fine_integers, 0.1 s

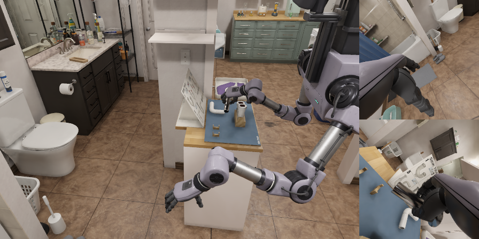R 412 -371 188, 18 -47 -86, 98 -2 21, 25, tips 15 27 124, 22 66 125, 5 67 125, -12 43 55, -28 40 51. L 593 425 179, 0 0 -100, -100 0 0, 96, tips 15 12 123, 26 -105 124, 5 -106 125, -16 -106 122, -40 -102 103. Base. Camera 522 996 919, 12 -83 -54, -99 -14 -2
41169,-37111,18768,19377,17936,-2660,2491,1468,2672,12393,2218,6624,12538,500,6702,12502,-1179,4288,5527,-2773,4012,5097,59272,42479,17865,22210,-22210,13,9600,1504,1201,12308,2592,-10546,12443,500,-10622,12529,-1612,-10639,12166,-3973,-10206,10316,0,0,0

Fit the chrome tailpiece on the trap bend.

39223,-39053,21521,18333,17011,-4269,1027,1801,5482,11376,2131,4951,12020,500,5306,11958,-1163,4251,5560,-2743,3980,5130,59257,42485,17860,22213,-22209,-1,9600,1500,1195,12310,2592,-10540,12445,500,-10616,12531,-1612,-10641,12165,-3973,-10203,10318,1,-1,-1
